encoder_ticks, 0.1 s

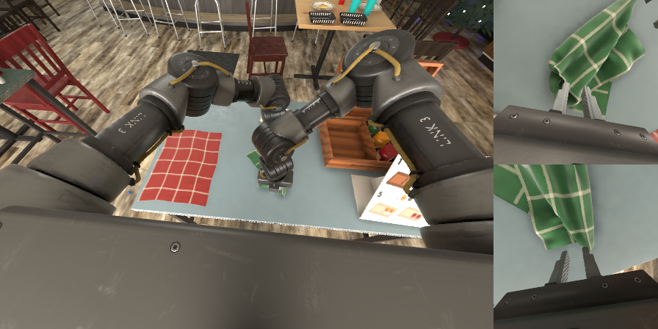R joints 94 -4 -124 119 -68 -13 36, 368 -78 67, 10 -13 -99, -9 -99 13, 26. L joints 86 -11 -114 60 -61 15 17, 532 -69 62, -9 -14 -99, -54 84 -7, 25. Torso joints 780. Base. Head 6 60. Camera 117 6 658, 49 5 -87, 10 -100 0
3117,1997,643,3402,1277,1898,2458,26,3027,1923,749,2730,1354,2221,2245,25,780,0,0,2048,2112,2733

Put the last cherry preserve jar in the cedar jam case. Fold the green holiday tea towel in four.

3115,1999,647,3404,1280,1887,2471,28,3018,1934,771,2729,1328,2196,2330,25,780,0,0,2048,2110,2732
